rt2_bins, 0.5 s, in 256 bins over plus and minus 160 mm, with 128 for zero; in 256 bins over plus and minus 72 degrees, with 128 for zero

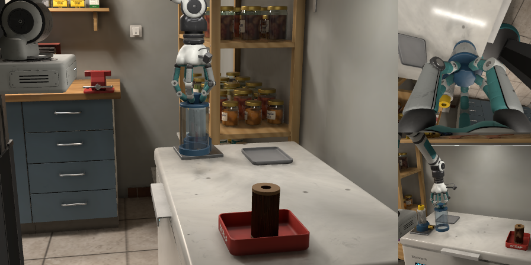R 514 -44 221, 0 0 -100, -76 65 0, 36, tips 0 -27 146, 25 -8 146, 15 21 146, -15 21 147, -25 -8 146. Base. Camera 315 -1400 445, 15 96 -23, 99 -16 0

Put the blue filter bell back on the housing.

0 137 173 215 128 127 152 222 128 134 124 122 130 121 124 122 120 132 123 120 134 131 120 128 128 128
